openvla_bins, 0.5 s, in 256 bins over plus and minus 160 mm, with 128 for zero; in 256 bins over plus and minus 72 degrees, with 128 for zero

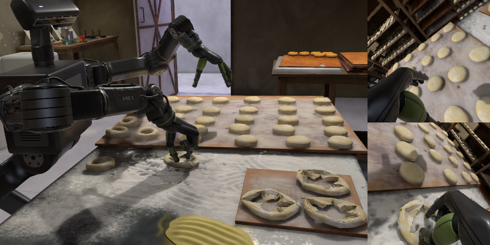R -3 98 1068, 5 95 31, 83 -22 51, 12, tips 15 27 124, 16 65 125, 7 44 74, -10 40 66, -21 39 59. L 98 -135 1299, 4 95 31, -99 0 11, 96, tips 15 12 123, 21 -106 124, 4 -106 125, -13 -107 122, -28 -104 102. Base. Camera 439, -4 -95 -31

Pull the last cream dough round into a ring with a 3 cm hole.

128 129 128 128 128 128 123 128 127 128 128 127 128 128 128 127 128 128 128 128 128 128 128 128 128 128 128 128 255 128 128 128 128 128 128 128 128 128 128 128 128 128 128 128 128 128 128
